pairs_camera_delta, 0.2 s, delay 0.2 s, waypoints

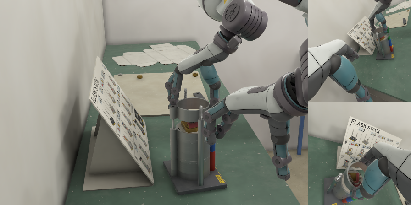R 104 5 1091, 1 95 32, -92 -11 36, 85, tips 21 8 153, 29 117 157, 5 111 154. L 169 87 750, 0 83 56, 70 40 -60, 119, tips 22 14 152, 30 -130 154, 6 -130 154. Base. Camera 620, -4 -93 -36

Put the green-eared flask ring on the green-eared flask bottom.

R: position x=+1 y=+29 z=+11 rotation rx=+0.7 ry=+0.0 rz=-0.5 grip=-14 thumb thumb_x=+2 thumb_y=+35 thumb_z=-4 index index_x=-1 index_y=-12 index_z=+2 middle middle_x=+2 middle_y=-13 middle_z=-1 | L: position x=-1 y=+1 z=+0 rotation rx=-0.2 ry=-0.2 rz=-0.2 | base forward=+0 left=+0 turn_left=+0.0
